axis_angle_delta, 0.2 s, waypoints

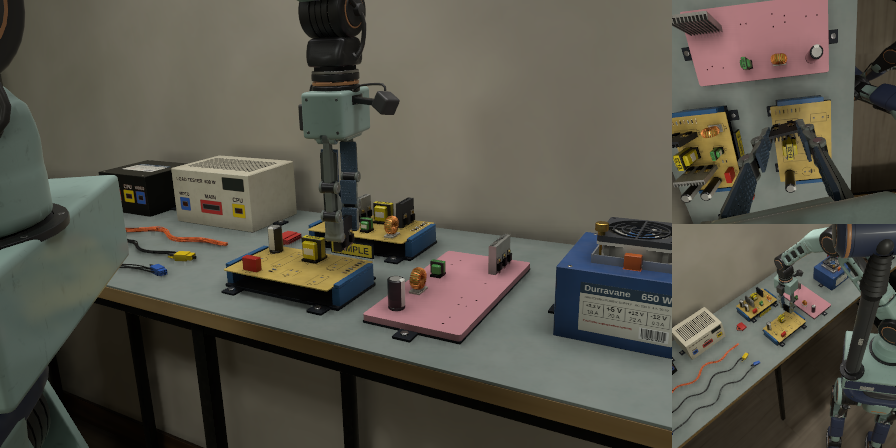R 321 443 96, 0 -1 -100, -47 -88 1, 43. Base. Camera 266 -428 350, 5 96 -28, 100 -7 -5

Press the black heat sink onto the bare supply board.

position: -0.9 -0.1 0.0; rotation: 0.00 0.00 -1.00 8.0; gripper: 3.3
base: 0.0 0.0 0.0
